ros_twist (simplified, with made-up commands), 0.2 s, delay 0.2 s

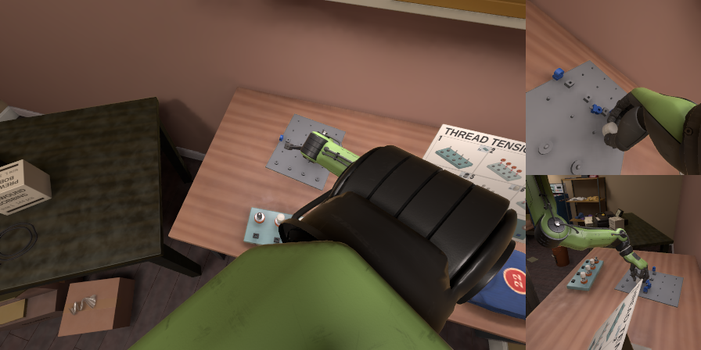R 334 -491 44, -9 -4 -99, 43 -90 0, 18, tips 15 31 124, 23 65 126, 7 63 126, -10 40 60. Base. Head -40 62. Camera 99 -42 785, 36 -30 -88, -64 -77 0

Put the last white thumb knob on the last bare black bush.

twist: {linear: {x: -0.013, y: 0.083, z: 0.048}, angular: {x: 0.00, y: -0.01, z: 0.46}}
gripper: {position: 0.003}
thumb: {thumb_x: 0.000, thumb_y: 0.000, thumb_z: 0.000}
index: {index_x: 0.000, index_y: 0.000, index_z: 0.000}
middle: {middle_x: 0.000, middle_y: 0.000, middle_z: 0.000}
ring: {ring_x: 0.000, ring_y: 0.002, ring_z: -0.005}
cmd_vel: {linear: {x: 0.000, y: 0.000}, angular: {z: 0.00}}
head: {pan: 0.00, tilt: 0.00}
